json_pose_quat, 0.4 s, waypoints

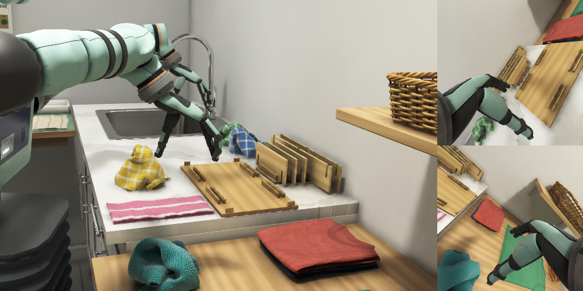R 463 -167 203, 0 0 -100, 100 0 0, 81, tips 13 -10 103, 18 89 104, 3 90 105. L 461 331 196, 0 0 -100, -100 0 0, 81, tips 13 10 103, 18 -89 104, 3 -90 105. Base. Camera 474 -972 443, 5 96 -27, 100 -5 3
{"right": {"position": [0.463, -0.167, 0.203], "rotation": [0.001, -0.707, -0.707, 0.001], "gripper": 0.081, "thumb": [0.013, -0.010, 0.103], "index": [0.018, 0.089, 0.104], "middle": [0.003, 0.090, 0.105]}, "left": {"position": [0.461, 0.331, 0.196], "rotation": [0.001, 0.707, -0.707, 0.000], "gripper": 0.081, "thumb": [0.013, 0.010, 0.103], "index": [0.018, -0.089, 0.104], "middle": [0.003, -0.090, 0.105]}, "base": [0.000, 0.000, 0.000]}

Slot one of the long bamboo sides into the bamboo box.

{"right": {"rotation": [0.001, -0.707, -0.707, 0.000]}, "base": [0.000, 0.000, -0.036]}
